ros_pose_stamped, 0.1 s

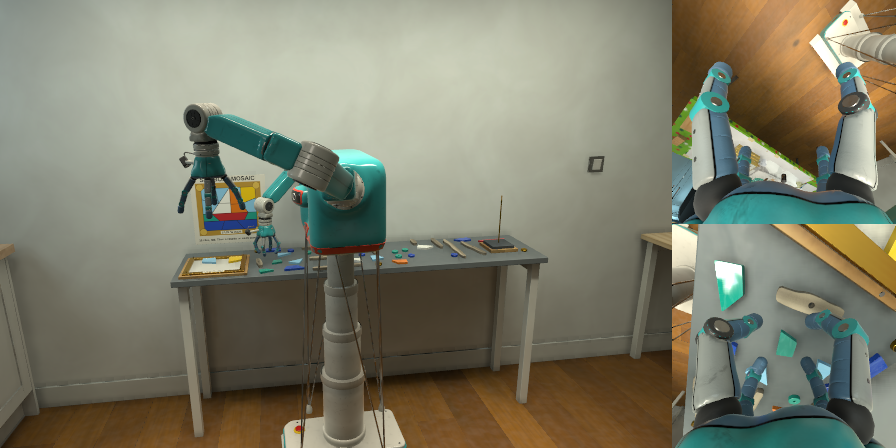R 257 -477 69, -1 0 -100, -33 -94 1, 64, tips 0 -39 123, 38 0 123, 0 39 123, -38 0 123. L 391 428 484, 0 0 -100, 0 -100 0, 126, tips 0 73 123, 73 0 123, 0 -73 123, -73 0 123. Base. Camera 270 1590 738, -15 -95 -26, -99 16 -2
right_pose: {position: {x: 0.2573, y: -0.4775, z: 0.0685}, orientation: {x: 0.986, y: -0.168, z: -0.006, w: 0.002}}
right_gripper: {position: 0.0638}
right_thumb: {thumb_x: 0.0000, thumb_y: -0.0386, thumb_z: 0.1230}
right_index: {index_x: 0.0385, index_y: 0.0000, index_z: 0.1229}
right_middle: {middle_x: 0.0000, middle_y: 0.0385, middle_z: 0.1231}
right_ring: {ring_x: -0.0385, ring_y: 0.0000, ring_z: 0.1228}
left_pose: {position: {x: 0.3906, y: 0.4284, z: 0.4842}, orientation: {x: 1.000, y: 0.000, z: -0.001, w: 0.000}}
left_gripper: {position: 0.1261}
left_thumb: {thumb_x: 0.0000, thumb_y: 0.0727, thumb_z: 0.1231}
left_index: {index_x: 0.0728, index_y: 0.0000, index_z: 0.1231}
left_middle: {middle_x: 0.0000, middle_y: -0.0728, middle_z: 0.1231}
left_ring: {ring_x: -0.0728, ring_y: 0.0000, ring_z: 0.1231}
base: {forward: 0.0000, left: 0.0000, turn_left: 0.000}

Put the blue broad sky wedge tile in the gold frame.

right_pose: {position: {x: 0.2569, y: -0.4776, z: 0.0686}, orientation: {x: 0.986, y: -0.167, z: -0.005, w: 0.002}}
right_gripper: {position: 0.0640}
right_thumb: {thumb_x: 0.0000, thumb_y: -0.0388, thumb_z: 0.1230}
right_index: {index_x: 0.0388, index_y: 0.0000, index_z: 0.1230}
right_middle: {middle_x: 0.0000, middle_y: 0.0388, middle_z: 0.1231}
right_ring: {ring_x: -0.0384, ring_y: 0.0000, ring_z: 0.1228}
left_pose: {position: {x: 0.3899, y: 0.4284, z: 0.4844}, orientation: {x: 1.000, y: 0.000, z: -0.001, w: 0.000}}
base: {forward: -0.0256, left: 0.0007, turn_left: -0.009}
